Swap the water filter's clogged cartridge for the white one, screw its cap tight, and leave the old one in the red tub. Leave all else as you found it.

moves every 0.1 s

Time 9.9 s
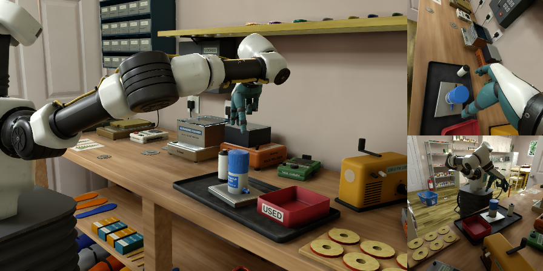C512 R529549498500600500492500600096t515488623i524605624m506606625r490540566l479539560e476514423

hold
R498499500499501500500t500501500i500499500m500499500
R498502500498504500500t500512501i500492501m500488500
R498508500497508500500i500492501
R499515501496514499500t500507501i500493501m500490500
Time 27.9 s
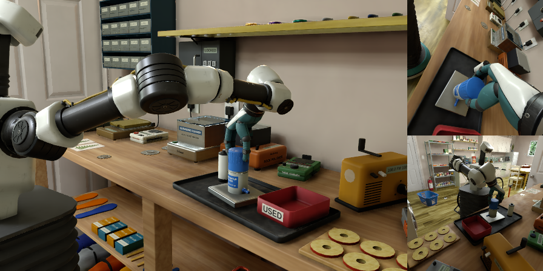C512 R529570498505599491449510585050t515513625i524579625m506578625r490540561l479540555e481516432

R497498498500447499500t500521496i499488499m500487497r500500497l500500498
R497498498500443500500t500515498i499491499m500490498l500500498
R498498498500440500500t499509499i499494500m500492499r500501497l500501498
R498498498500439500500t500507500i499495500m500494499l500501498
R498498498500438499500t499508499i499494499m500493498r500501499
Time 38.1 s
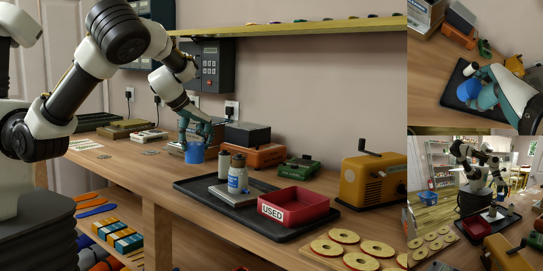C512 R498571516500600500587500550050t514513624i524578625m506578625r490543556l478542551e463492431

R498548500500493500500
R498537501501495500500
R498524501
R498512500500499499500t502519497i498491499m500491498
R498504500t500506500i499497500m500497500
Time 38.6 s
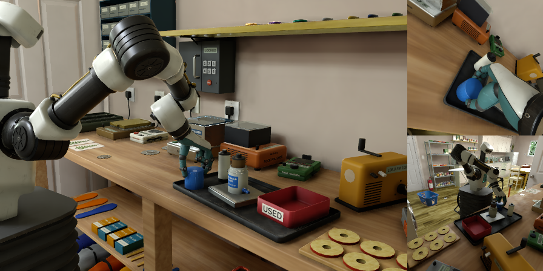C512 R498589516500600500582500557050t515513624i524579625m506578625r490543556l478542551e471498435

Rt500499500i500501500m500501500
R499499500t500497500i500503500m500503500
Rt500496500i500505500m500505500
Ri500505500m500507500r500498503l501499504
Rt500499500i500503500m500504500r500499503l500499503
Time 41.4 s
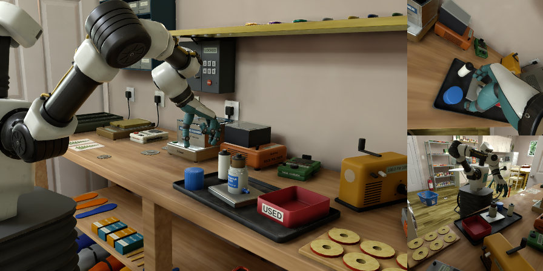C512 R503564513500600500590500544065t515506625i524587625m506586626r490540566l479539560e463493429

R542488474500511500500t500504500i500496500m500496500
R546496472500511500500i500499500m500498500
R545499473500510500500t500516499i499492500m500492499r500500498l500500498
R540499476499509499500t500506500i500496500m500496499r499500500l500499500
R528499482499506499500t500499500i500500499m500501500
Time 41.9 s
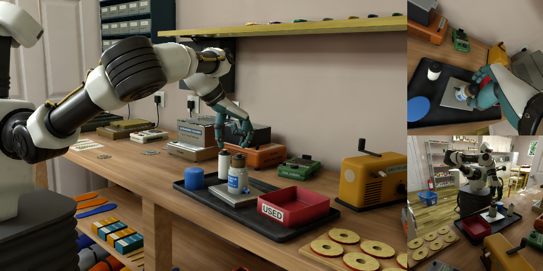C512 R525563500499600500596501528048t515517624i524580626m506579625r490540565l479539559e470508420

R516498489499504499500i500504500r500500501l500500501
R508498495t500495500i500503500
R503498498500501499500
hold
hold
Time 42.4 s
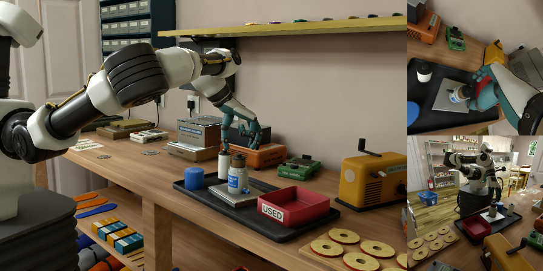C512 R529563498500600500597500525058t515511624i524584625m506583625r490540566l479539559e472511419

hold
R498502500t500506500i500495500m500495500
R498508500
R499516500i500495500m500495500
R499520500t500505500
R498518500t501515497i499493499m500493498r500500498l500500498
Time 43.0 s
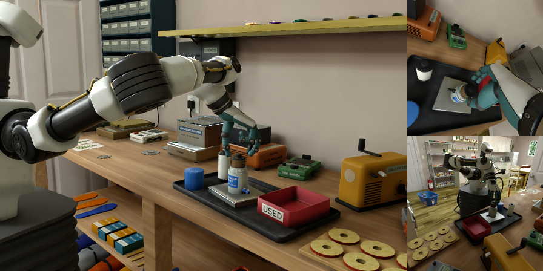C512 R529569498500600500597500525046t515517625i524578625m506578625r490540566l479539559e474515418

R498511500t500504499i500497499m500497499r500500499l501500500
R498505501t501515497i499491499m500491498r500500498l500500498
R499502501t502527492i499486497m500487496r500500497l501500498
Rt504536487i499482496m499483495
Rm499485495r500500497l501501497
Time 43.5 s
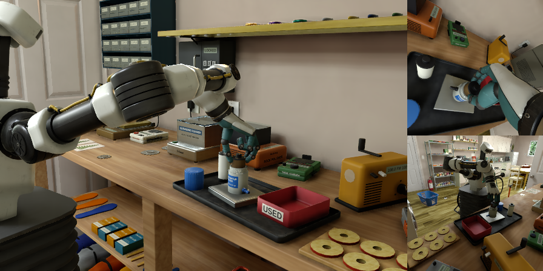C512 R528573498500600500597500525030t515525623i523571624m506571624r490540563l479539557e475518417

Rt505537485i498481495m499482494r500500497
Rm500482494l500500498
Rr500500497l500500498
R500497500l500500498
R500493500
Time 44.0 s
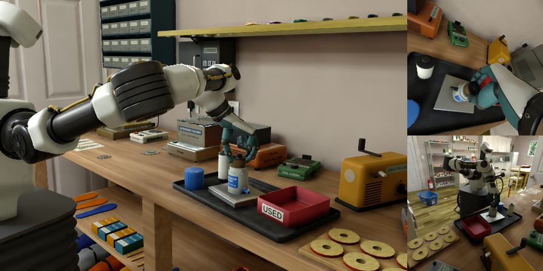C512 R528573498500600500597500525030t515525624i524570625m506570624r490540559l479540553e475518417

R500484501r500501498l500501498
R499473501
R498462500
R498456500t504537484r499501499l500501499
R498455500
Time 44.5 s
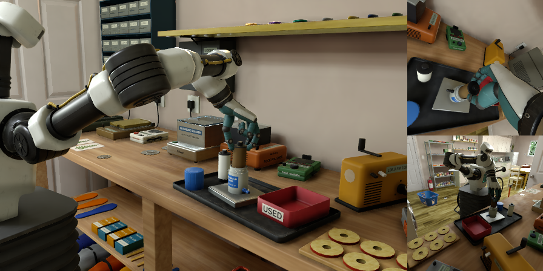C512 R529562498500600500597500525030t516526624i524570625m506570625r490541557l478541551e471509419

R498462500
R498475500r500502500
R498488500
R499502500
R500504500
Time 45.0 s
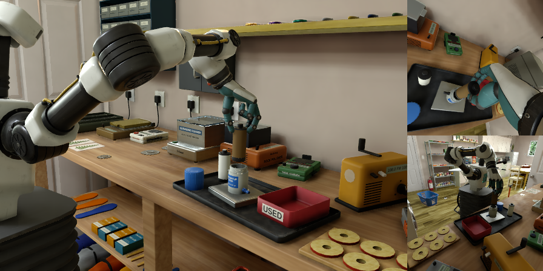C512 R529552498500600500597500525029t516526623i524571625m506570625r490543556l478542551e468503421

hold
hold
hold
R497497499
hold
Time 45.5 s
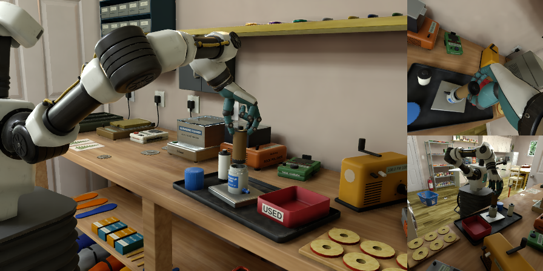C512 R529553498500600500597500525029t516526623i524571625m506570625r490543556l478542551e468504420

hold
R498498500
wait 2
R502497496500502500500
R508497491500504500500
R518498482500507500500
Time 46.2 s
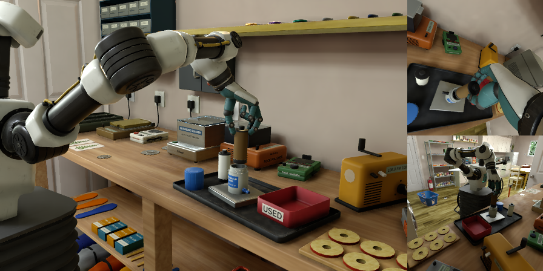C512 R530552496500600500597500523029t516526623i524571625m506570625r490543556l478542551e468505420

R526498475500510500500
R532498468500513500500
R535498466500515500500
R537499464499516499500
R536502465499515499500i497480494m500481492
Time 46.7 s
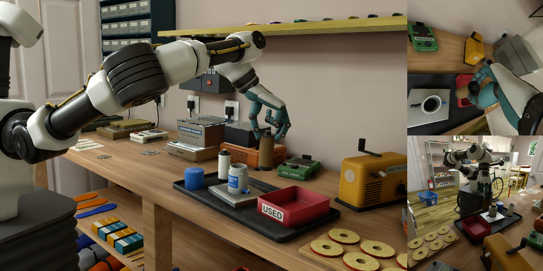C512 R547553481500600500600500500029t516526623i524571625m506570625r490543556l478542551e472511419

R531511469500515499500
R526523474500514500500
R516536484500512500500
R507543492499510499500
R501539498499507499500
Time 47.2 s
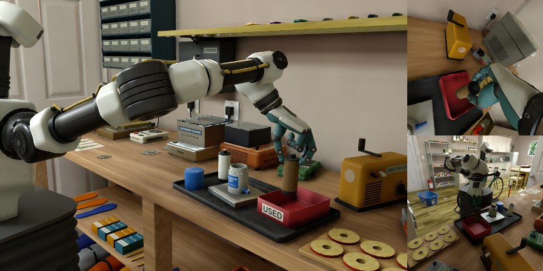C512 R559567470500600500598501478030t516526624i523571625m507570625r490543556l478542551e476519419

R498530500500505499500
R498519500
R498511500500501500500t502528490i499485496m499485494
R498503499t501510498i499495499m500495499
Rt500499500i500501500m500501500
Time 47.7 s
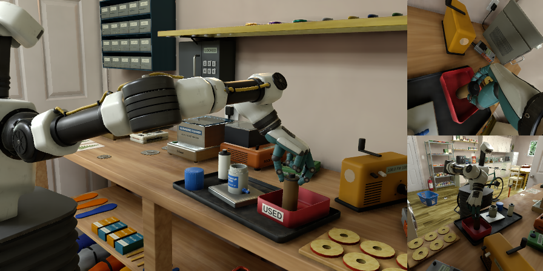C512 R559577470500600500596500473030t516525624i524571625m507570625r490543556l478542551e478524419

Rt500497500i499503500m500503500
Rt500496500i500505500m500505500
Rt500494500i500506500m500505500r500498503l500499504
Ri500503500m500503500r500499503l500499503
Rt499498500i500499500m499500500r500498506l501498506
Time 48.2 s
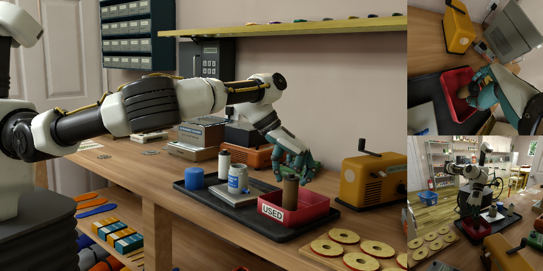C512 R559578469500600500596500474043t516518624i523577625m507576625r490542559l478541553e478524419

Rm500499500r500500504l500500503
Rm500499500r500500504l500500503
Rr500500502l500500502
Rr500500502
hold
Rr500500502l501500501
Rr500499501
Rr500499501
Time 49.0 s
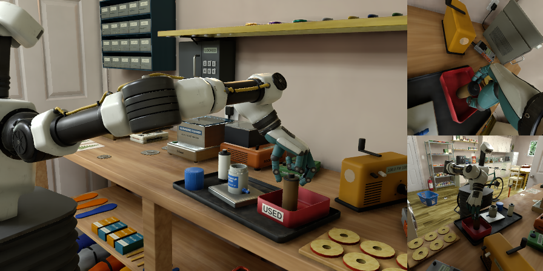C512 R559578469500600500596500474042t515518624i523575625m506575625r490541565l479540559e478524419

R499498500l500499501
hold
hold
hold
R498491499500498500500t500492500i500508500m500508500
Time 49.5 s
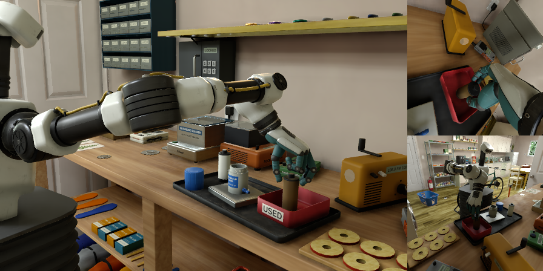C512 R559577470500600500597500474042t515518624i523575625m506575625r490540566l479539560e478524419

R498483500500496500500
R497473502500494500500i500507500
R494469506500492500500
R487475518500488500500
R478485532500485500500
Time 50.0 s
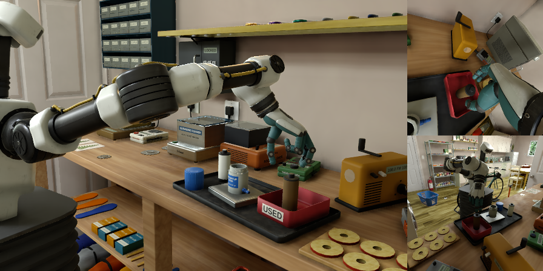C512 R556566474500600500599500489058t515510624i523583625m507583625r490540566l479539560e476519419

R472494543500483500500
R469499548500482499500
R468501549501482500500
R467501550501482500500
R468501549501482500500
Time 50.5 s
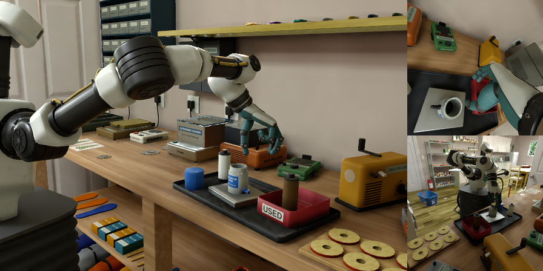C512 R541567499500600499598500520058t515510624i523583625m507583625r490540566l479539560e474508426

R468501550501482500500
R468501550501482500500
R467501550501482500500
R469501547501482500500
R472501543501484500500
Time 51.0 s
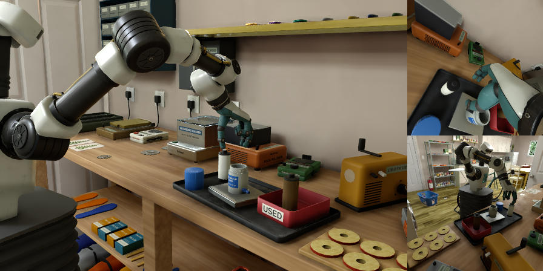C512 R526568524500600499587500549058t515510624i523583625m507583625r490540566l479539560e470495442

R480500531501488500500
R487499519501493500500
R493498509
R496498504501498500500
hold
